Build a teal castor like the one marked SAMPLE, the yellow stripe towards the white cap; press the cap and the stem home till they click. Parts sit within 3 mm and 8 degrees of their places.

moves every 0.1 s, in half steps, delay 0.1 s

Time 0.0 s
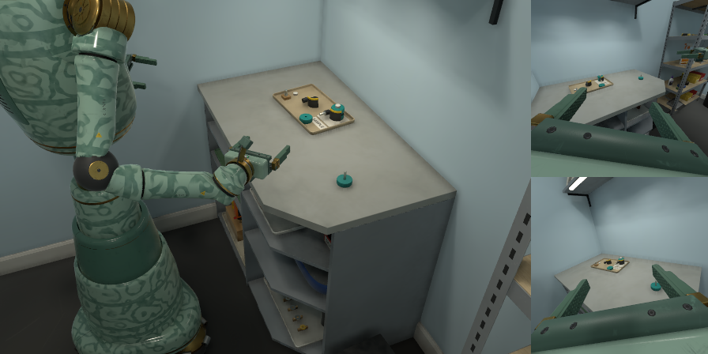C539 R504688527547508588588494453110e413657460 L404692636598512485482524404110e306666591

hold
B502498498
B507491491
B513482483
B520475475
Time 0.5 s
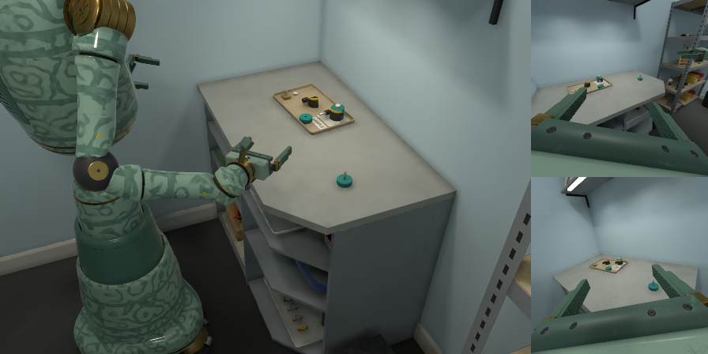C539 R507688523549508587587493451110e416657458 L410692634598511482480524405110e312666592

B525468468
B529461463
B532457459
B534454456
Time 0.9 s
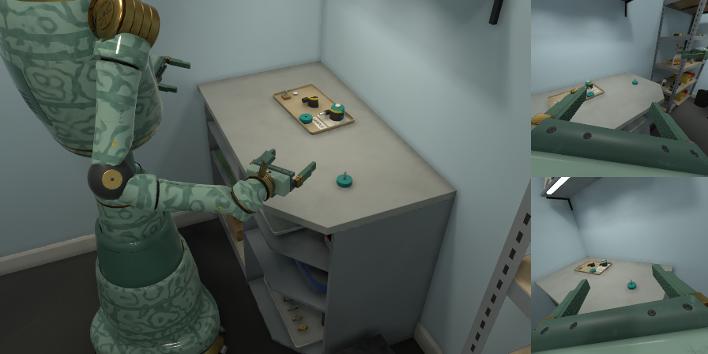C539 R525688504559508581581494442110e426657450 L441692625595512471469524408110e338666594

B534453456
B533455457
B531458459
B528463464
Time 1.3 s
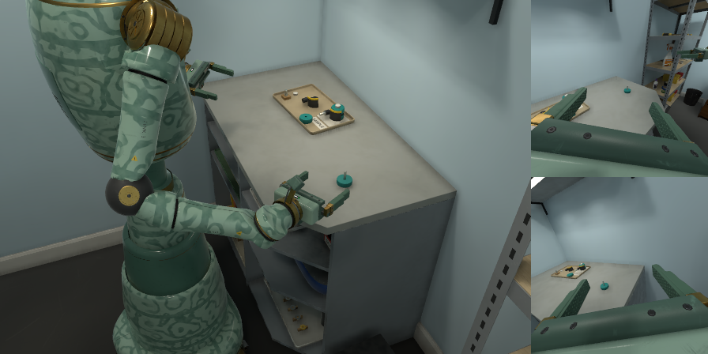C539 R542689479569508572573494431110e437657439 L475693610590512459457524413110e369666593

B524469470
B518476477
B512485485
B505493494
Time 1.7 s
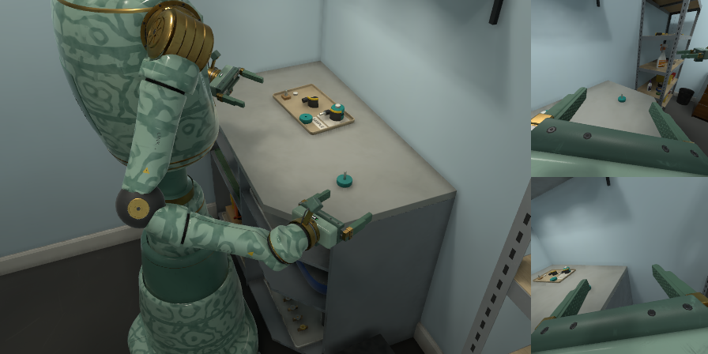C539 R550689464574508567567494426110e442657432 L493692599587512452451524416110e385666591

hold
hold
hold
hold
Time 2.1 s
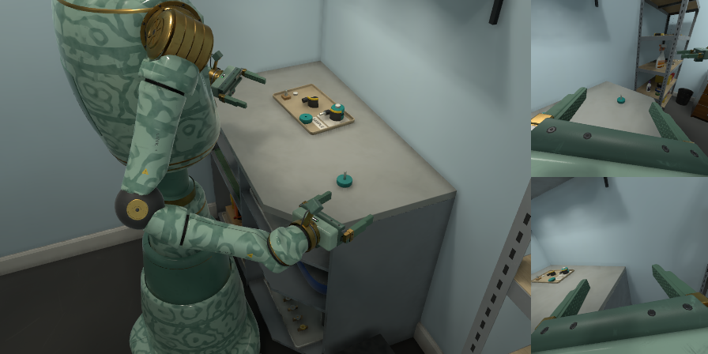C539 R550688464574508567567494426110e442657431 L493692599587512452451524416110e386666591

hold
hold
R501494512504490502500
R503490524508476506494
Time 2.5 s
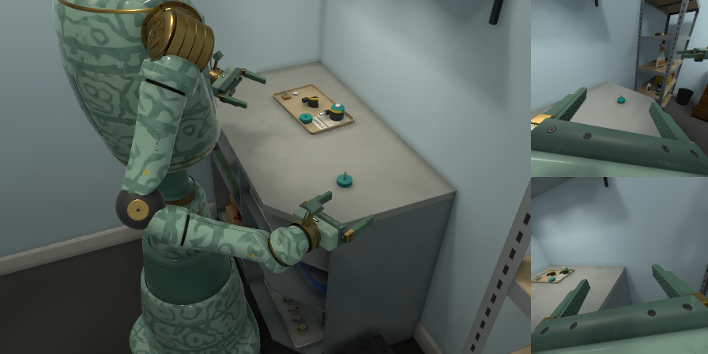C539 R550688465572507569569495428110e444657430 L493692599587512452451524416110e386666591

R506486538510462507500
R509482552511450511489
R509480560503442516500
R509478564493440518494
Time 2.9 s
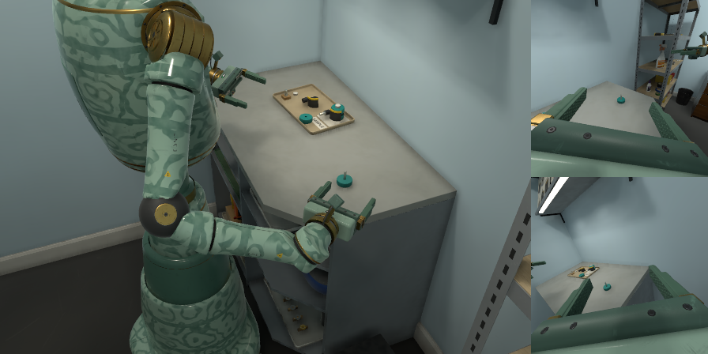C539 R552685476542508590590506457099e462653421 L493693599587512452451524416110e386666591

R509478566481442521500
R511480566469446522494
R515482565457456522500
R519484563445470519494
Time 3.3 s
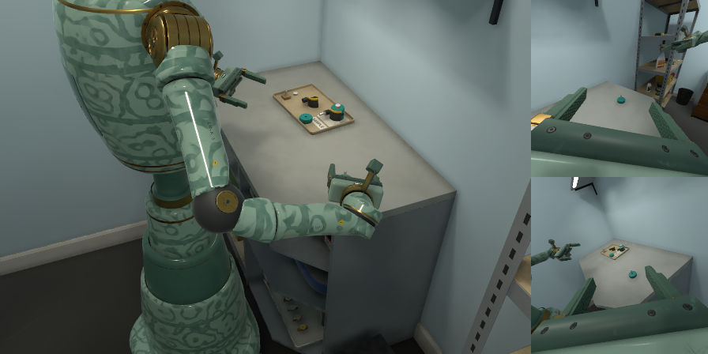C539 R554680491501532595598517493087e488642416 L493693599587512452451524416110e386666591

R521484559436486511500
R525484557434498505495
R529484555436512499500e572470528
R533482550440524493496e562484539
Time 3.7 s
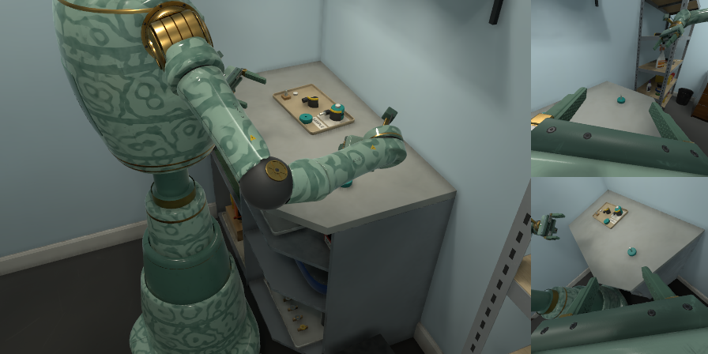C539 R560678503496572569597519486076e507632419 L493693599587512452451524416110e386666591

R530480544449532491500e554494545
R528482537459534488500
R519486527471526487500
R513488517481518489500
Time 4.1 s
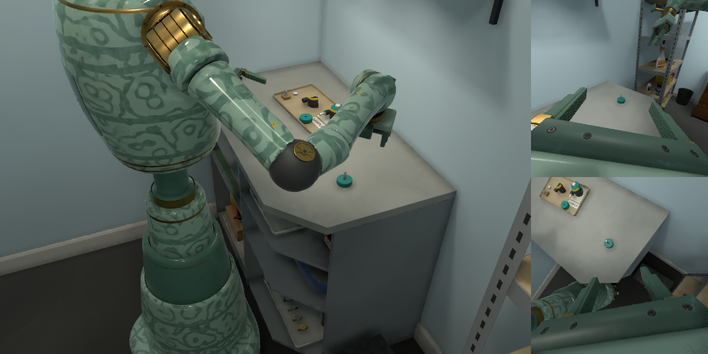C539 R565674512514589543592504461072e517631429 L493693599587512452451524416110e386666591

R506494508492510494500
R502498502498504498497
R500500500500500500497
hold
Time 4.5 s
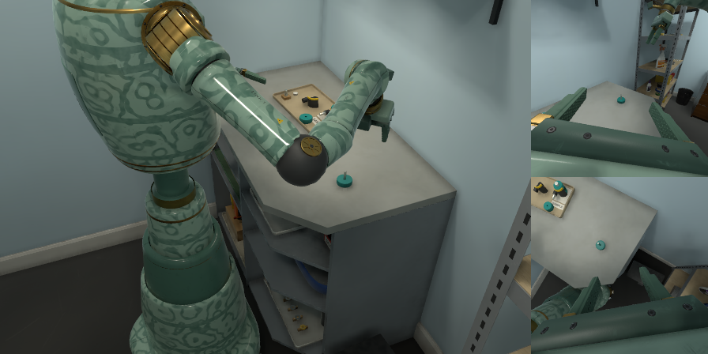C539 R566674513518590538590500457069e519631430 L493693599587512452451524416110e386666591

hold
hold
L504498508514500501500
L509498516530498502497
L513498521544496504500
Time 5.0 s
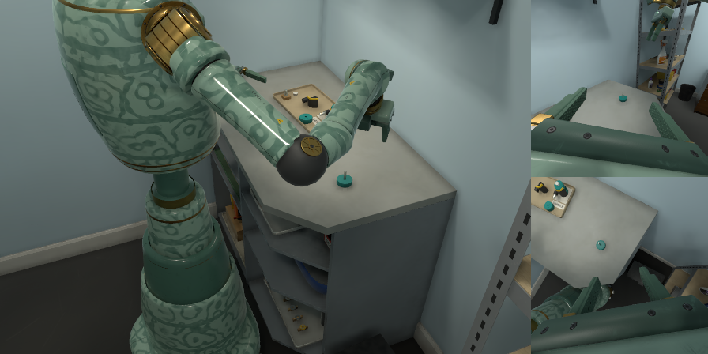C539 R566674513518590538590500457069e519631431 L494692601587518454451532419107e386666592

L516498529558496505500e502502500
L520494535566496503500e508504498
L522492537566498501496e514506493
L522492537568498500500
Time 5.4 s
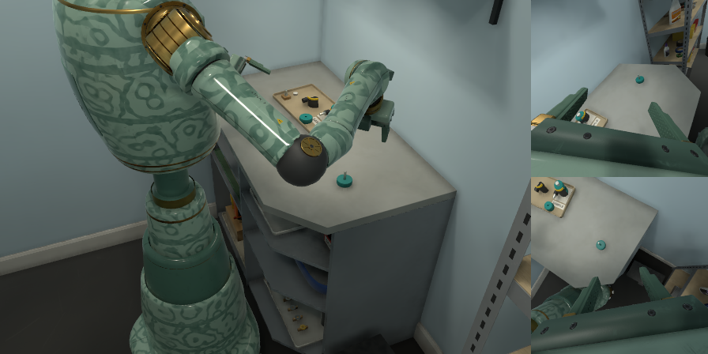C539 R566674513518590538590500457069e519631430 L498692608587538470451565442103e387666591

L520492537568498498500
L518490535568500497500
L518490535568502497497
L520490535568502495500e519508473
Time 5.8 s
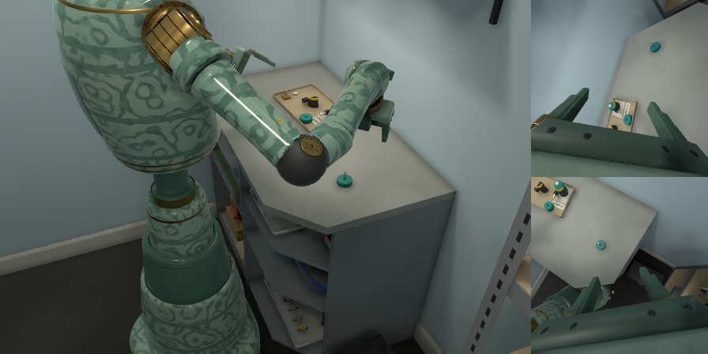C539 R566674513518590538590500457069e519631430 L503690616588547492452587484100e391668588

L520488535568502493500
L518486533568502493500
L518486531568504493496
L518486529568506493500
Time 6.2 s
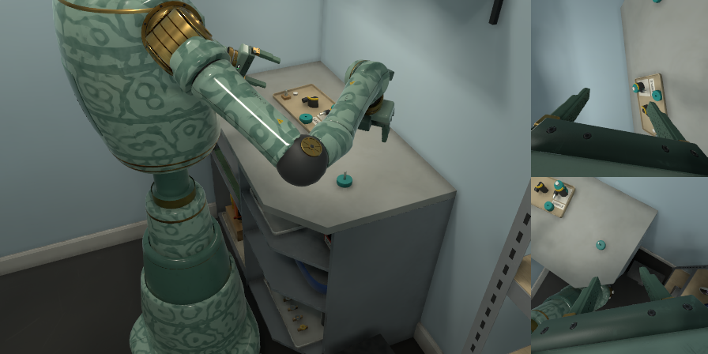C539 R566674513518590538590500457069e519631430 L507687624591540513458585532096e393669585

L518484529566506491500
L518484529566508491500
L517484527568510491497
L517484525566510489500
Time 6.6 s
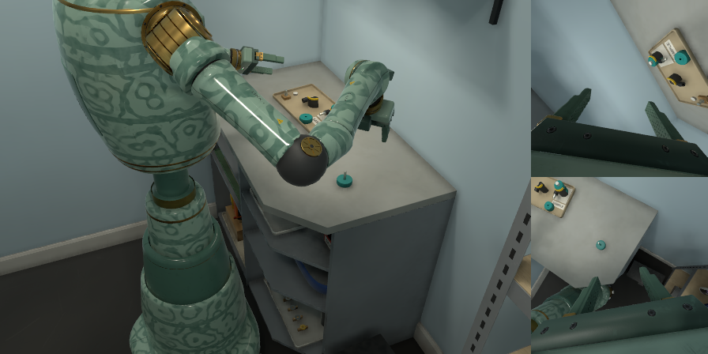C539 R566674513518590538590500457069e519631430 L511684630594524523467559573093e392668593

L517484525566510489500
L517482525566510491500
L517484523566510491497
L517484521566512491500
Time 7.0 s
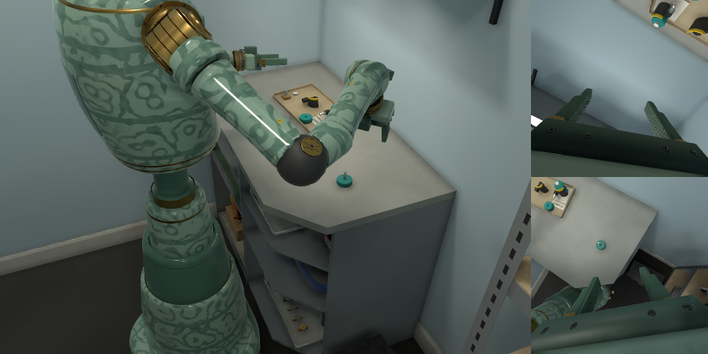C539 R566674513518590538590500457069e519631430 L516680636597504522477517596090e393666605

L517484519566514491500
L517484519566514491500
L517486519566514491496
L515486519566514493500
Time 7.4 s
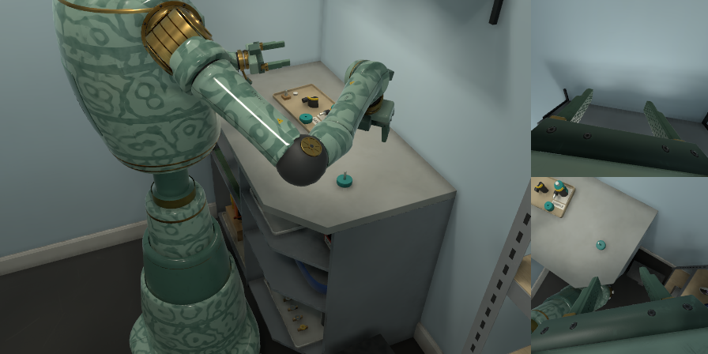C539 R566674513518590538590500457069e519631430 L519677640599489510487468594086e398663618

L515486519566516493500
L517488517564516495500
L517490517564516495497
L515492517566518497500
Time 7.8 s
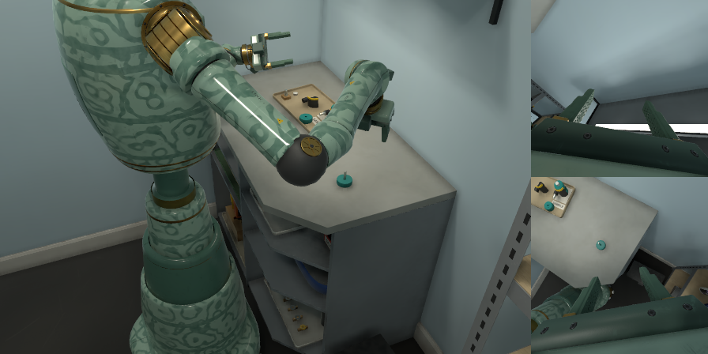C539 R566674513518590538590500457069e519631430 L523675644598484490495426567083e405658630

L515492519566518497500
L515492519564518497500
L515494519564518499497
L517494519566520503500
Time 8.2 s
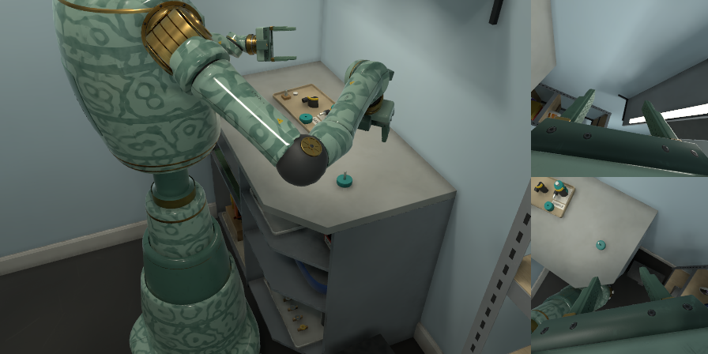C539 R566674513518590538590500457069e519631430 L527673648595492469499403523080e413650639

L517494519566520503500
L515496521564520505500
L513498521564520507496
L513498525565518509500
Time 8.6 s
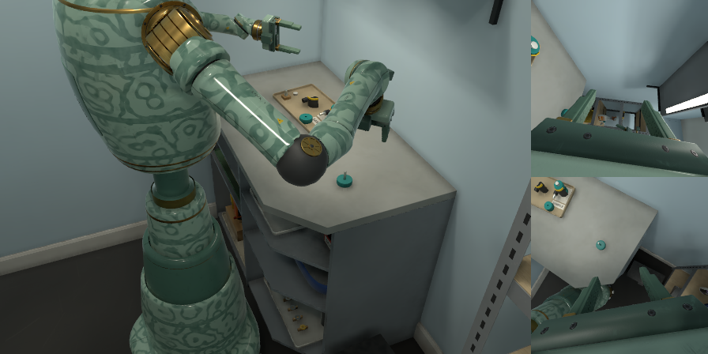C539 R566674513518590538590500457069e519631431 L530673653589514456502404473076e420641648

L515498525565518511500
L515498527565520513500
L516498529563520515496
L514498529563518517500
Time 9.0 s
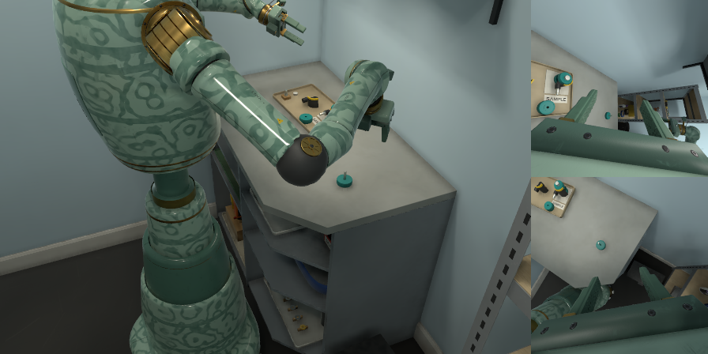C539 R566674513518590538590500457069e519631431 L534673659579544458502429430072e427630654

L514498531563516519500
L514498535561514523500
L514496539561512525497
L514496537559512527500
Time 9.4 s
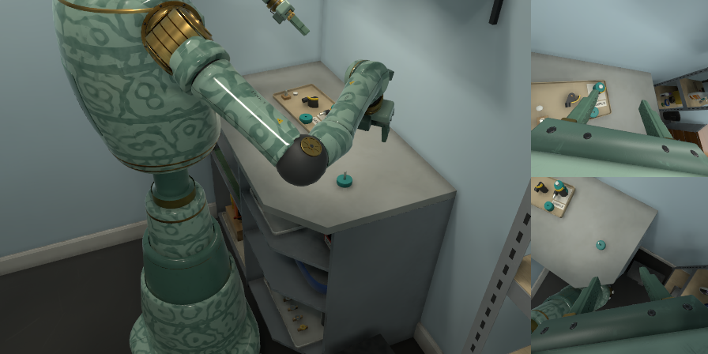C539 R566674513518590538590500457069e519631431 L537673667565572477500469405069e434620657

L512494533555508527500
L509494526541504522500
L505496518527504515500
L502498508514502507500
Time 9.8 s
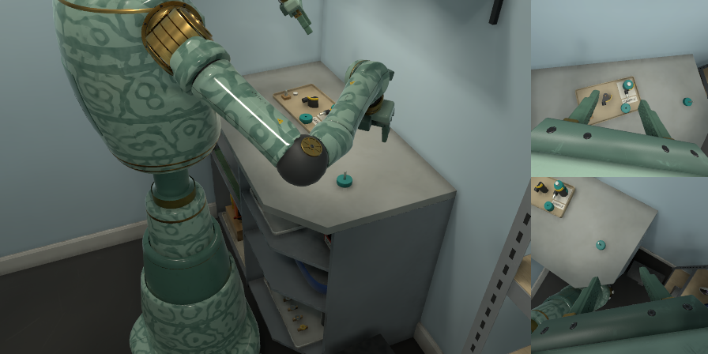C539 R566674513518590538590500457069e519631431 L539672673552586499497501400069e441613657

hold
hold
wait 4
L498500498
hold
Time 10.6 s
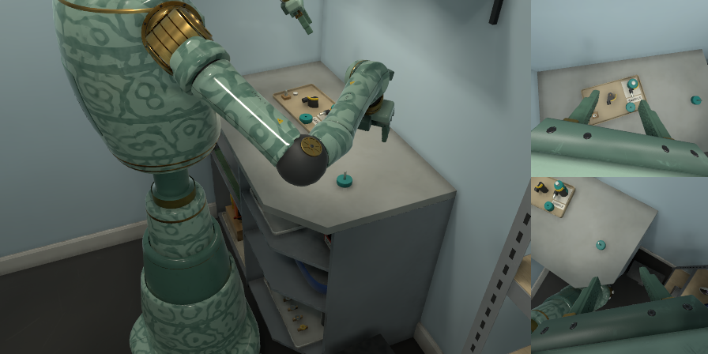C539 R566674513518590538590500457069e519631430 L539672673551586501497503400069e442613657

hold
hold
R500502500 L500502500
R500510500e504504500 L500508500e502510500
R498520500e506510498 L500518498e500522502
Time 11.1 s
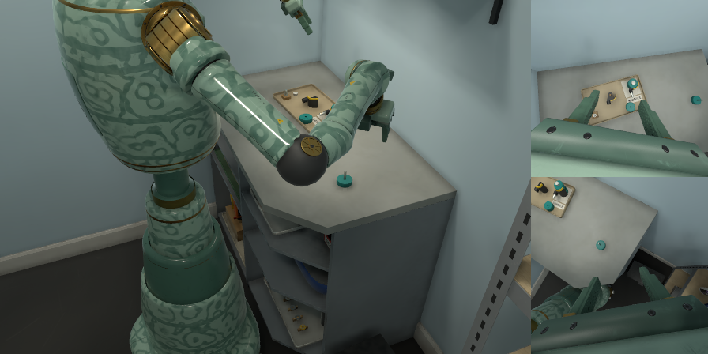C539 R566674513518590538590500457069e519631430 L539672673551586501497503400069e442614657

R498528498e506522496 L500530498e500532502
R500536500e506530498 L500538500e500540502
R500546500e506536500 L500546500e500546502
R500554500e504540500 L498554500e502550502
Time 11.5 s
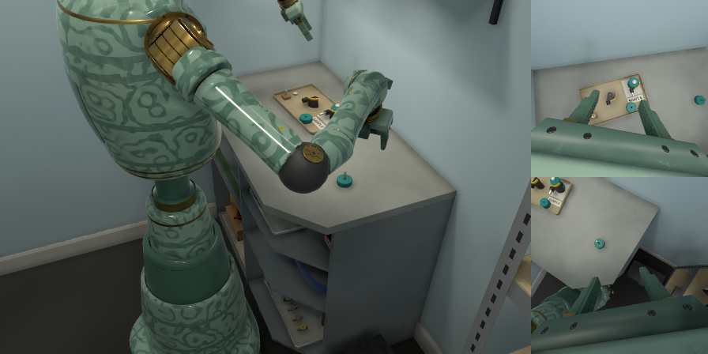C539 R566682513518590538590500457069e520638430 L540680673551586501497503400069e442622657

R498548500e504538500 L498548500e500546502
R500536498e504534498 L500536500e500538504
R500534498e506534498 L500534500e500538504
R500538500e506536500 L500538500e500542504
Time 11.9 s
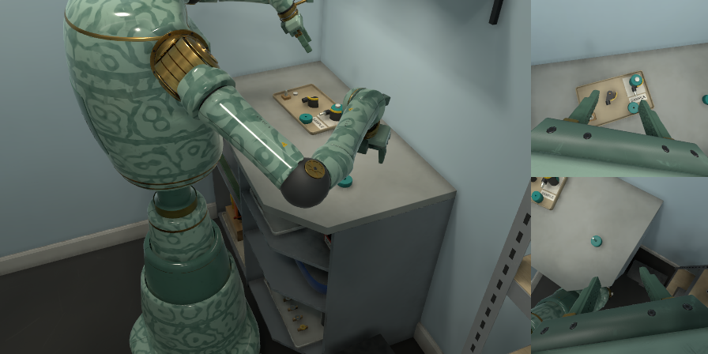C539 R566692513518591538590500457069e521646429 L539690673551586501497503400069e441632658

R500538500e506536500 L500538500e500542504
R498540500e506538500 L498540500e500542504
R498542500e506538500 L498542500e500542504
R500540498e506538500 L500540500e500540504
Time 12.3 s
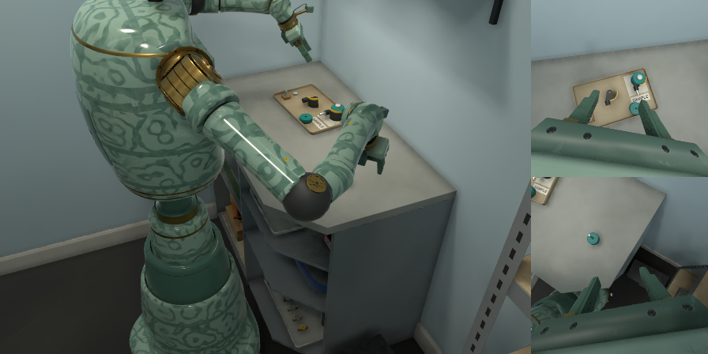C539 R566701513518591538590500457069e521654429 L539699673551586501497503400069e441642659

R500538498498500502500e506538500 L500538500e502540504
R498538500e506536500 L500536498e500540504
R500536500500500500500e506534498 L498536498e500538506
R500536500e504534496 L498538500e500538506
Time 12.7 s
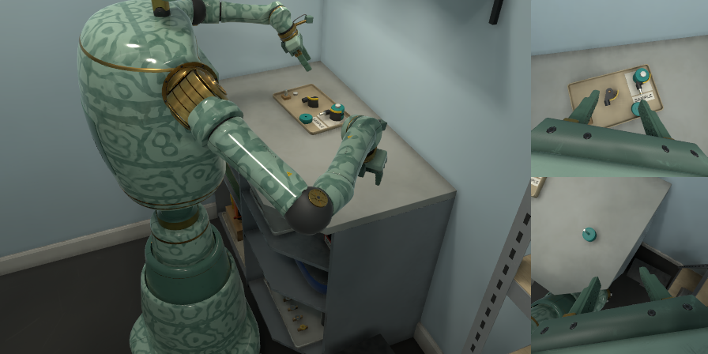C539 R566710513517591538590500457069e523662428 L540708673551586501497503400069e441650660

R498534500e504534496 L500534500e500538506
R500536500e504536496 L500536500e500540506
R500536500e506536496 L498536500e500540506
R500536500e506536496 L498538500e500540506
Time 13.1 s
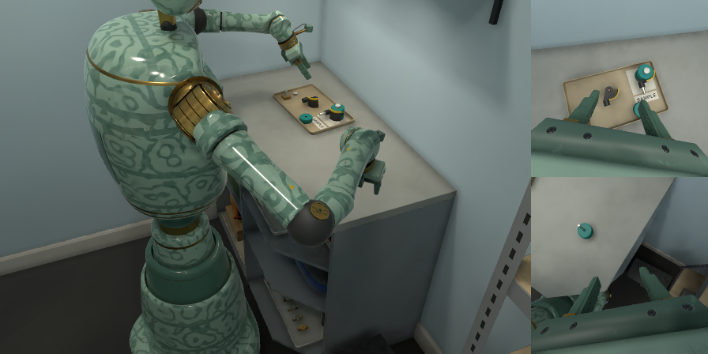C539 R566719513518591538590500457069e524670428 L539717673551586501497503400069e441659662

R500536500e506534496 L500536500e500540506
R500536500e506534496 L500534500e500540506
R498532498e506534496 L500530498e498540506
R498522498e506530494 L500522498e498536508
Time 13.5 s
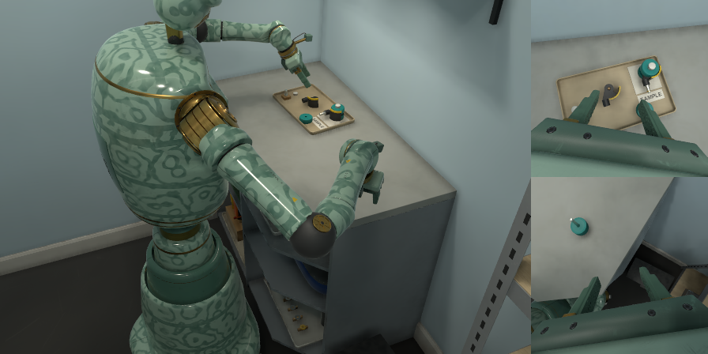C539 R566727513518591538590500457069e525678427 L539725673551586501497503400069e440668663

R498512500500500498500e504518496 L498512500e498522506
Le498508502
hold
hold
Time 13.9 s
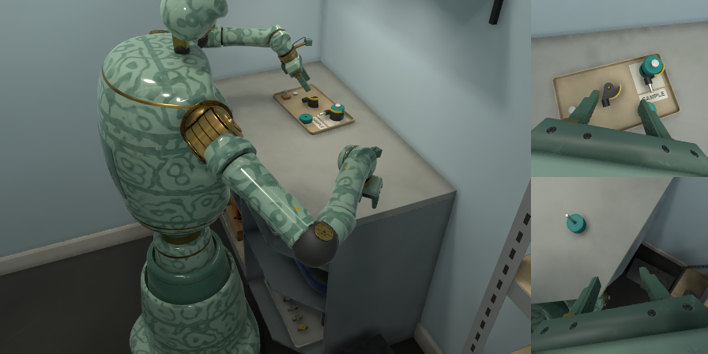C539 R566729513519591538590499457069e526680427 L539727673551586501497503400069e440671664

hold
L500500498
L504500502
L516504509
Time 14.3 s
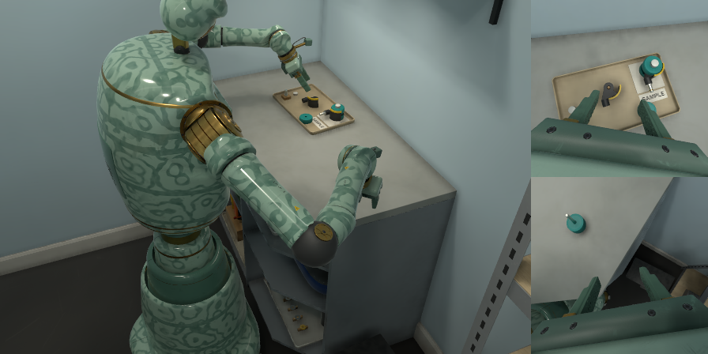C539 R566729513518591538590500457069e526680427 L540727673551586501497503400069e440671664

L531514514500498500500
L539532520500496500500
L535548518502496500500
L518556509
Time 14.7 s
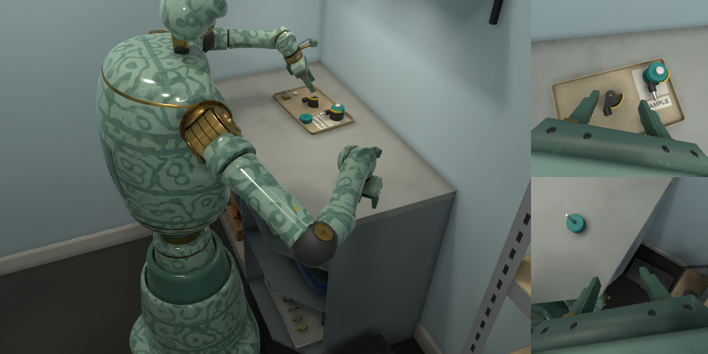C539 R566729513518591538590500457069e526680427 L547732677551586502498503400069e450675660

L504554504
L500542502
L500532500
L500526498
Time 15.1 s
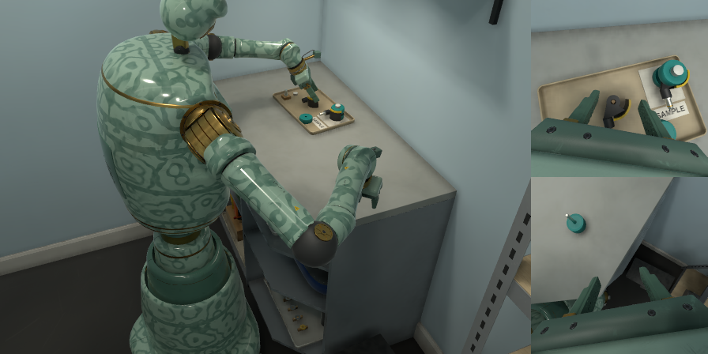C539 R566729513518591538590500457069e526680427 L548743678551586502499503400069e452679658

L498522500
hold
hold
L498500500500500500460
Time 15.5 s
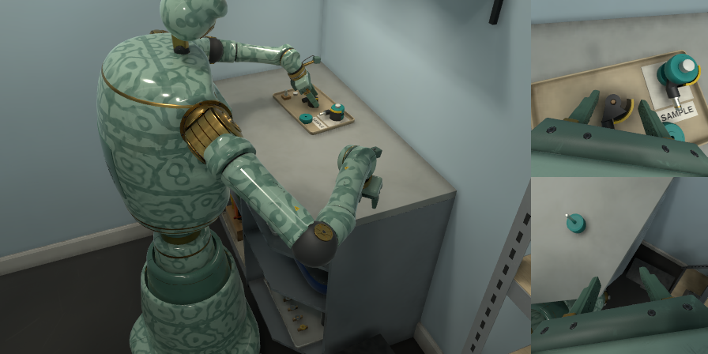C539 R566729513518591538590500457069e526680427 L548746678551586503499504400069e453680657

L498500500500500500460
L500498500500498500460
L500498498500500500490
L500498498500500500490
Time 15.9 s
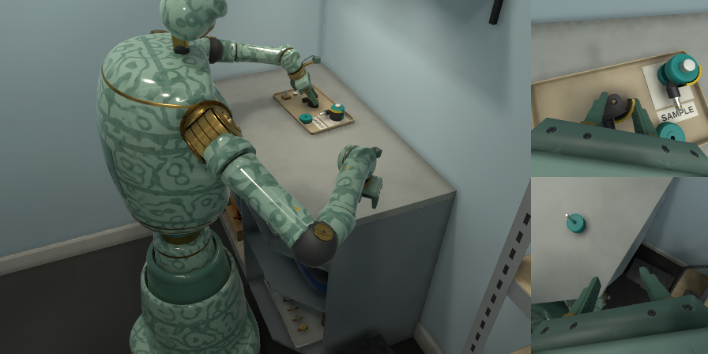C539 R566729513518591538590500457069e526680427 L548746678551586503500504400041e453680657

L500500500500500500490
hold
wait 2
L500498498
hold
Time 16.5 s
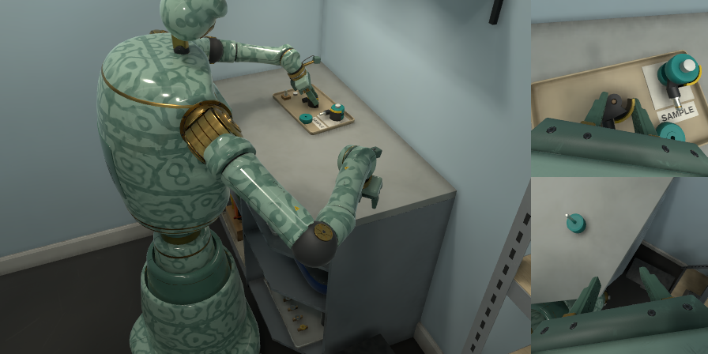C539 R566729513518591538590500457069e526680427 L548746678551586503499504400041e453680657

hold
L500492498
L500486498
L498480498
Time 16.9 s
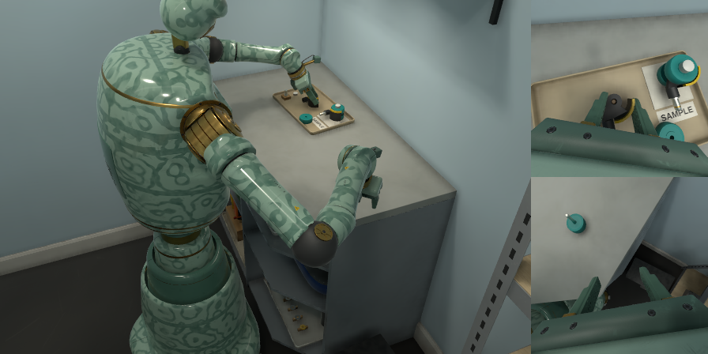C539 R566729513518591538590500457069e526680427 L548745678551586503500504400041e453680657

L498474496
L497468484500502500500
L500464464500508500500
L505470436500522502500
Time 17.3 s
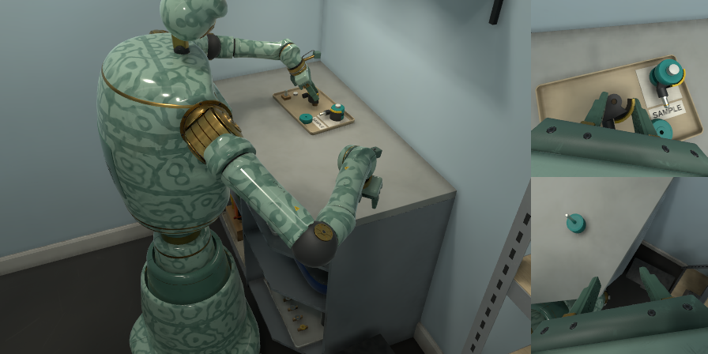C539 R566729513518591538590500457069e526680427 L548738673551586502497504400041e450677659

L509480407500536502500
L512488385500544504500
L512490375500546504500
L509492371500546504500
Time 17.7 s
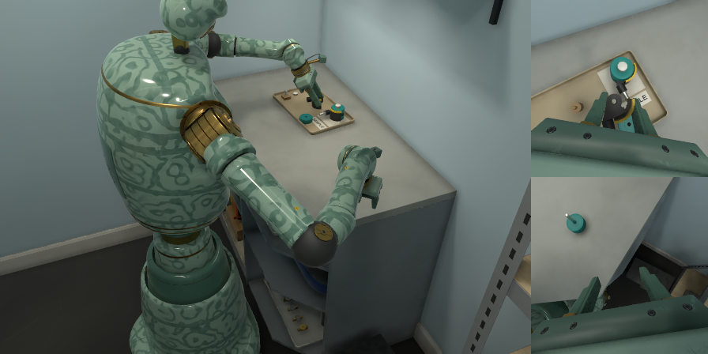C539 R566729513518591538590500457069e526680427 L551735650547587487467504406041e453676659

L509492369500544504500
L509494371500544504500
L509496371500546504500
L510496373500546504500
